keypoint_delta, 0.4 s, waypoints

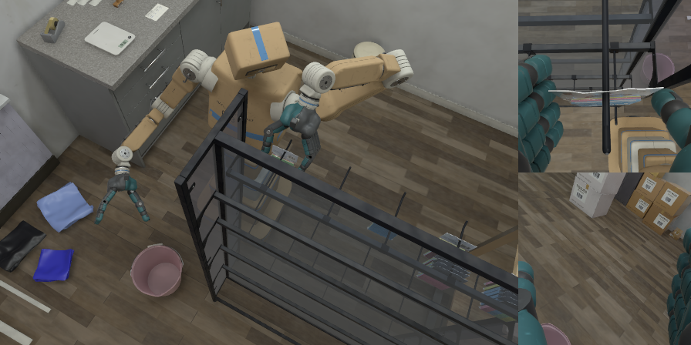R -482 1483 550, 11 23 -97, -91 -38 -19, 156, tips 0 -96 181, 43 93 184, 14 93 184, -14 93 184, -43 93 184. L 146 1015 592, -28 80 -53, -89 0 46, 107, tips 0 67 180, 43 -65 184, 14 -65 184, -14 -65 184, -43 -65 184. Camera 2385, 5 88 46, 100 -6 0

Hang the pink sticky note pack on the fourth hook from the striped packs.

R500499501501501500501500500 L551440532487494502496493487t500504500i500497500m500497500r500497500l500497500
